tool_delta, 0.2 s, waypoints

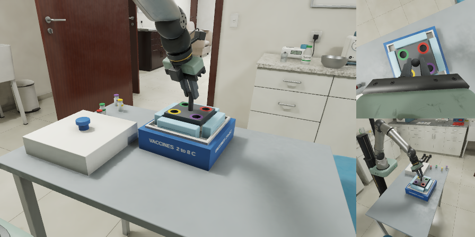R 47 219 688, 29 90 33, 75 0 -66, 21. Camera 1190, 1 40 91, 100 -3 0

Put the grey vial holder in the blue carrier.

R490500522499500500479
